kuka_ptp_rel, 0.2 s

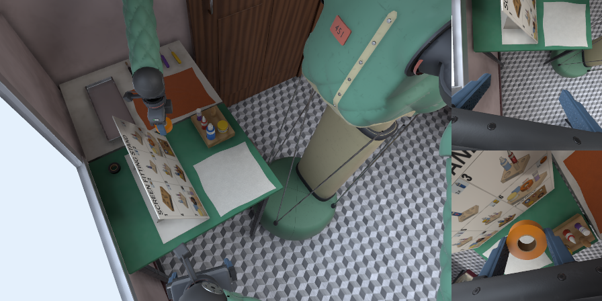R joints 98 54 -124 122 78 -64 95, 615 -252 1066, 0 0 -100, -42 -91 0, 55. L joints 47 50 -44 109 88 -94 -56, 713 245 1181, -10 -39 -91, -97 26 0, 110. Torso joints 924. Base. Camera 701 336 1880, -24 -42 -87, -87 49 0

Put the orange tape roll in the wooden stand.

R: PTP_REL {A1 -2.98, A2 3.47, A3 -0.30, A4 3.33, A5 -5.00, A6 0.02, A7 1.61}
R: GRIP(45.6)
L: PTP_REL {A1 -0.05, A2 -0.09, A3 0.09, A4 -0.06, A5 -0.06, A6 -0.09, A7 -0.01}
